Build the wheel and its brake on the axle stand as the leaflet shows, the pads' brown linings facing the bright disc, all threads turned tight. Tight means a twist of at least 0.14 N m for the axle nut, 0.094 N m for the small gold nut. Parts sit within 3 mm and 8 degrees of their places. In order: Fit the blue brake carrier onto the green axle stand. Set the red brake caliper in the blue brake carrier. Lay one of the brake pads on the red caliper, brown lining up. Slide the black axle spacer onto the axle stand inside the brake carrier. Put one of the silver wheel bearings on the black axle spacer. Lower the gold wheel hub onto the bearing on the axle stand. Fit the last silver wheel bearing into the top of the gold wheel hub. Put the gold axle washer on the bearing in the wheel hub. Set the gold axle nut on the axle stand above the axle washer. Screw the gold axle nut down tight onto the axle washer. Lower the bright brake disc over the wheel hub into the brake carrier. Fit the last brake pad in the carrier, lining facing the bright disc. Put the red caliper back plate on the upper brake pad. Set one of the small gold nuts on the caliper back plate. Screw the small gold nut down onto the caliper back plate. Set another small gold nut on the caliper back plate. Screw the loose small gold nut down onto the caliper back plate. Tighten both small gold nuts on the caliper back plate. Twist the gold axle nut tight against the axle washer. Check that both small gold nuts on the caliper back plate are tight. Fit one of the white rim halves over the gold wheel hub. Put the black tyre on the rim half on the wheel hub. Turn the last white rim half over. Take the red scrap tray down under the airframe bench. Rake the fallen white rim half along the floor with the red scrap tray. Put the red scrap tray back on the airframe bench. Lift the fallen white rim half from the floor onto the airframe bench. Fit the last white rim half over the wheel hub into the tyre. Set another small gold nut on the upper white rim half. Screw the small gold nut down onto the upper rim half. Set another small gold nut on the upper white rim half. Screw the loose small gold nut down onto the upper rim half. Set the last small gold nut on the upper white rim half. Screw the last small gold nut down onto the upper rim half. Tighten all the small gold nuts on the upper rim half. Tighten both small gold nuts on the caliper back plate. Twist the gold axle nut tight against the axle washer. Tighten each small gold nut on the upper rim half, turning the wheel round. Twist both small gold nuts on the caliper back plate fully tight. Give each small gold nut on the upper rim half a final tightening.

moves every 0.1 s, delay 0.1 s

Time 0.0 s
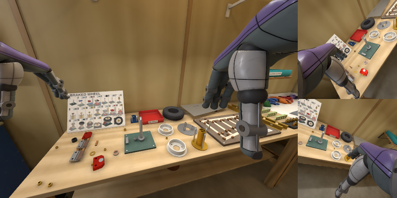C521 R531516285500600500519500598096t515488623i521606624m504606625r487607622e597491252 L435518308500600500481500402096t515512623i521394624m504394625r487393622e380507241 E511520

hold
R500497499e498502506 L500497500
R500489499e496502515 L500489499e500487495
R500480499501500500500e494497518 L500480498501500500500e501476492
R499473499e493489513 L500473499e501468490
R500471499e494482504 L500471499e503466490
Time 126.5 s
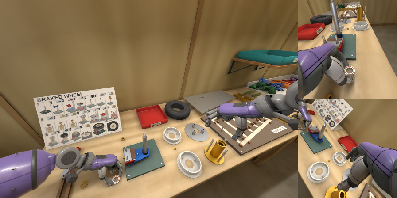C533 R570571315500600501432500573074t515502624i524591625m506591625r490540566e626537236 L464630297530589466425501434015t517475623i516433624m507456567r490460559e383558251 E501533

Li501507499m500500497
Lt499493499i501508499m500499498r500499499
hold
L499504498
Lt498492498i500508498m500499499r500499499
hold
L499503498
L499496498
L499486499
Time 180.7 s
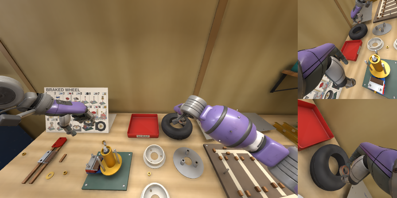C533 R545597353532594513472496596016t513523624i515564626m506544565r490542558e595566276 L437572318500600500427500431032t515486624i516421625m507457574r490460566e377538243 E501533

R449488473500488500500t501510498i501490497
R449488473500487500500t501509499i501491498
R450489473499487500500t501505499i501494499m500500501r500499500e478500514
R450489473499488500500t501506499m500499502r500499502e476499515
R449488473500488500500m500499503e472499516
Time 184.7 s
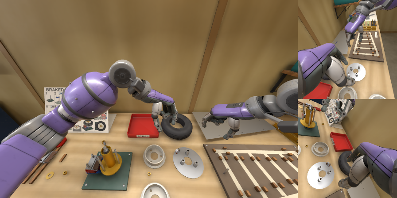C533 R567572315501600501431500572040t515509624i515584625m506544574r490540566e625540240 L519563313519592465414499449029t515483624i515423625m506457575r490460566e426554296 E501533

L521540515498502498500e515518498
L520540515498501498500e515516498
L520540515498501498500
L519539514498501498500
L520539514498502498500
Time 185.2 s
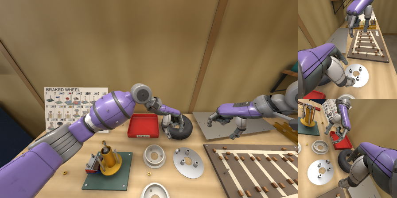C533 R570571314500600500431500572040t515509624i515584625m506544574r490540566e626537237 L530583320521589460412499453029t515483624i515423625m506457575r490460566e435564295 E501533

L520539515498502498500
L520538514498501498500
L518536513498501498500
L515529510
L508516506
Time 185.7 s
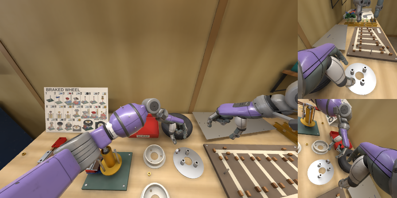C533 R570571314500600500431500572040t515509624i515584625m506544574r490540566e626537237 L540603327522586455410500455029t515483624i515423625m506457575r490460566e448570293 E501533

hold
R500500500 L500500501
L500500500500500500500
hold
L500503500
L499514500
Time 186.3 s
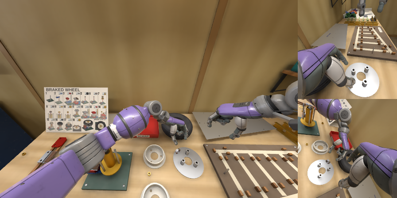C533 R570572314500600500431500572040t515509624i515584625m506544574r490540566e626537237 L541606328522587455410500455029t515483624i515423625m506457575r490460566e452571293 E501533

L498526500500499500500
L498533499
L499534499500499500500
L499532500
L500500500500500500500
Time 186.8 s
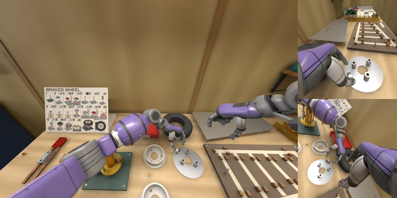C533 R570572314500600500431500572040t515509624i515584625m506544574r490540566e626537237 L541617328523587455411500455029t515483624i515423625m506457575r490460566e453576290 E501533

hold
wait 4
Le496494504
Le492486509
Le491480512
Le492479512
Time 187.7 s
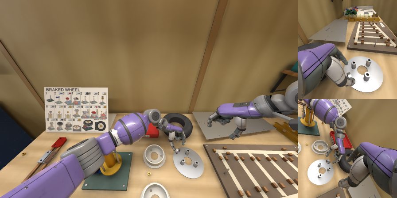C533 R570572314500600500431500572040t515509624i515584625m506544574r490540566e626537237 L541617328523587456411500455029t515483624i515423625m506457575r490460566e452573292 E501533

Le493478512
Le495478511
Le497477511
Le499478509
Le500480508
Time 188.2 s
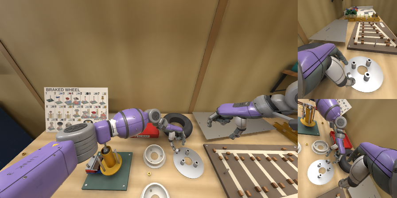C533 R570572314500600500431500572040t515509624i515584625m506544574r490540566e626537237 L541617328523587456411500455029t515483624i515423625m506457575r490460566e449562298 E501533

hold
hold
hold
L500508500
L500516500
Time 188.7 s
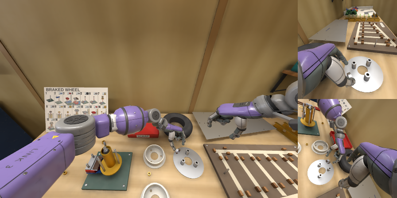C533 R570571314500600500431500572040t515509624i515584625m506544574r490540566e626537237 L541617328523587456411500455029t515483624i515423625m506457575r490460566e449557300 E501533

L500519499
L500518499500499500500
L500514500
L500511500
hold
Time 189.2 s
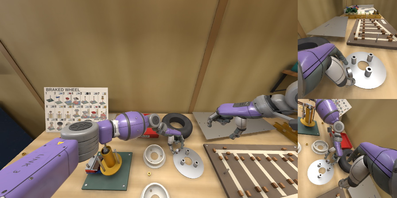C533 R570571314500600500431500572040t515509624i515584625m506544574r490540566e626537237 L541626327523587456411500454029t515483624i515423625m506457575r490460566e451562298 E501533

hold
L500500500
hold
hold
L499500500500497500500
L498500500500495500500
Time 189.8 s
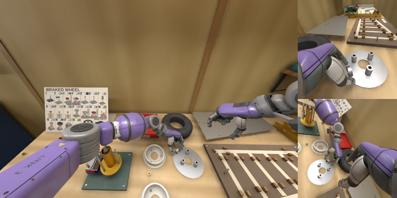C533 R570571314500600500431500572040t515509624i515584625m506544574r490540566e626537237 L541627327523587456411500454029t515483624i515423625m506457575r490460566e451563297 E501533

L498500501500496500500
hold
hold
hold
L501501499t500499500i501502500
Lt500495500i501504500m500500499
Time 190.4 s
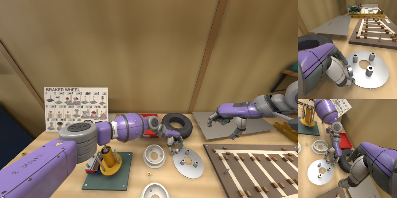C533 R570571314500600500431500572040t515509624i515584625m506544574r490540566e626537237 L540627328525587457414500450029t515483624i515423625m506457575r490460566e449563297 E501533

Lt500499500i500501500
hold
hold
Lt500495500i500504500
Lt500495500
Lt500495500i500504500m500500501
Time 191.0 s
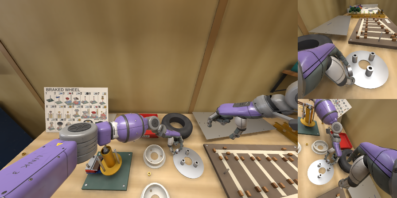C533 R570571314500600500431500572040t515509624i515584625m506544574r490540566e626537237 L541627328525587457414500450023t515479625i515427625m506457574r490460566e450563297 E501533

Lt500495500i500504500
Li500504500
Lt500495500i500504500
Lt500495500i500504500
Lt500498499i500502499
L500500499t500494498i501507498m500500498r500500499
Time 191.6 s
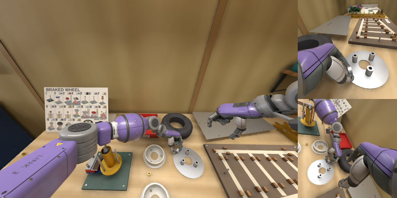C533 R570571314500600500431500572040t515509624i515584625m506544574r490540566e626537237 L541627328525587457414500450014t515473625i515431626m506457575r490460566e450563297 E501533

Lt500490497i501511497m500500497r500500497
Lt500489497m500500497
Lm500500497r500500497
Lt501489498m500500497r500500497
Lm500500497
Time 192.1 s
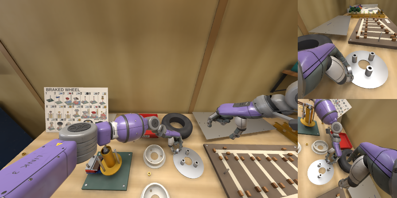C533 R570571314500600500431500572040t515509624i515584625m506544574r490540566e626537237 L540627327525587457414500450013t515472624i515432625m506457571r490460562e449563297 E501533

Lm500500497r500500497
hold
Lm500500497r500499497
hold
Lm500500497
Lm500499498r500499499
hold
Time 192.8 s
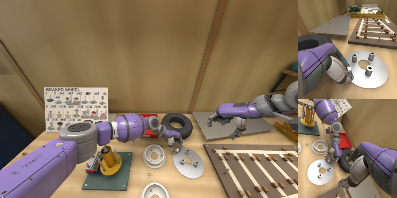C533 R570571314500600500431500572040t515509624i515584625m506544574r490540566e626537237 L540627327525587457414500450013t515472624i515432625m507457564r490459557e449563297 E501533

hold
L500495500
L500489500e497489504
L500480500
L500473500
L499469497
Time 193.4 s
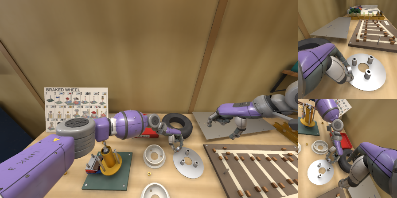C533 R570572314500600500431500572040t515509624i515584625m506544574r490540566e626537237 L541622327525587457414500450013t515472624i515432625m507456563r490458556e448559299 E501533

L499466492
L500469483
L500473475e485473505
L499477470
L499479468
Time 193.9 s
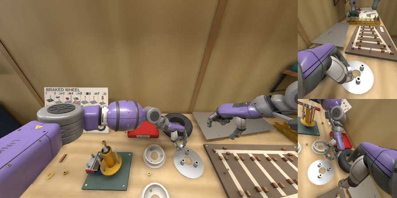C533 R570572314500600500431500572040t515509624i515584625m506544574r490540566e626537237 L540606319525587457414500450013t515472624i515432625m507456563r490458556e441547301 E501533

L500481470
L500484475
L500490484499500500500
hold
hold
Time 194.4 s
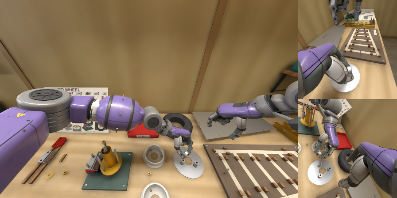C533 R570572314500600500431500572040t515509624i515584625m506544574r490540566e626537237 L540599307525586457414500449013t515472624i515432625m507456563r490458556e436536302 E501533

hold
hold
hold
B499503500
B498507500
B496512500
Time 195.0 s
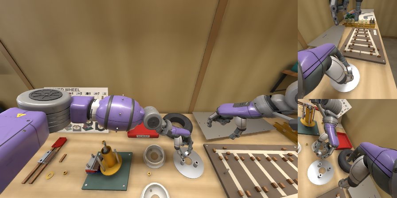C533 R570572314500600500431500572040t515509624i515584625m506544574r490540566e626537236 L540599307525586456414500449013t515472624i515432625m507456563r490458556e436536302 E501533

B494517500
B491522500
B490526500
B489530500
B488533500
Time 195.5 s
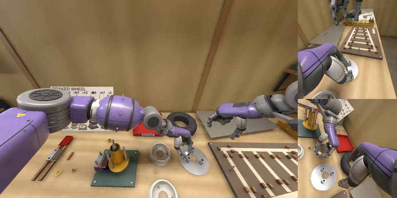C533 R570572314500600500431500572040t515509624i515584625m506544574r490540566e626537237 L540599307525586456414500449013t515472624i515432625m507456563r490458556e436537302 E501533

B487536500
B487538500
B486538500
B486538500
L500500500 B486538500
